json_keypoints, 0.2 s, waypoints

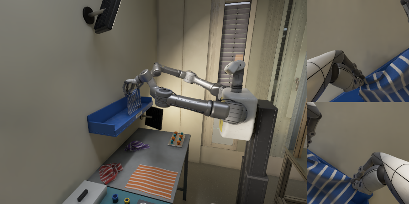R 850 -247 532, 38 0 -93, 93 0 38, 0, tips 17 44 134, 27 50 134, 7 54 136, -11 52 132. L 866 -55 524, 39 0 -92, -92 0 -39, 0, tips 18 -45 134, 26 -56 136, 6 -55 133, -11 -52 131. Base. Camera 216 1178 831, 31 -91 -28, -95 -32 -1
{"right": {"points": [804.9, -246.6, 642.7, 841.1, -246.7, 527.9, 859.6, -246.6, 535.4], "thumb": [17.4, 43.9, 134.2], "index": [27.0, 49.7, 134.2], "middle": [6.5, 54.0, 136.3], "ring": [-11.3, 51.6, 131.7]}, "left": {"points": [819.3, -55.6, 634.7, 856.4, -55.4, 520.1, 874.8, -55.4, 527.8], "thumb": [17.6, -44.8, 134.2], "index": [26.1, -56.2, 136.4], "middle": [5.9, -55.1, 133.3], "ring": [-11.2, -51.9, 130.9]}, "base": [0.0, 0.0, 0.000]}

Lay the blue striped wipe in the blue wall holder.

{"right": {"points": [814.4, -247.4, 625.8, 853.5, -247.6, 511.9, 871.8, -247.6, 520.0], "thumb": [19.4, 64.9, 125.2], "index": [21.8, 39.9, 129.6], "middle": [6.3, 45.8, 131.8], "ring": [-11.3, 52.0, 131.7]}, "left": {"points": [828.0, -55.5, 619.8, 867.8, -55.7, 506.2, 886.1, -55.7, 514.3], "thumb": [19.6, -65.8, 125.2], "index": [21.4, -39.5, 129.4], "middle": [5.6, -53.7, 132.7]}, "base": [0.1, 0.0, 0.000]}
